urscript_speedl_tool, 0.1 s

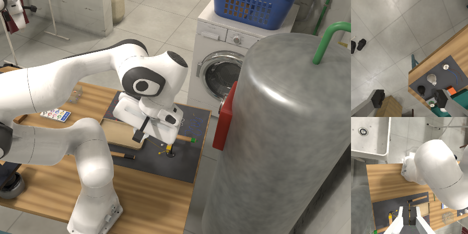R -55 798 683, -36 91 -20, -91 -29 29, 1. L -735 991 1563, 4 100 5, 55 2 -83, 80. Camera 1218, 5 72 70, 100 -7 0

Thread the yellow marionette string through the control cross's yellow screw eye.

speedl(in_tool([0.109, 0.044, -0.075, 0.00, 0.00, 0.00]), a=5) # right
rq_move(255) # right
speedl(in_tool([0.000, 0.000, 0.000, 0.00, 0.00, 0.00]), a=5) # left
rq_move(0) # left
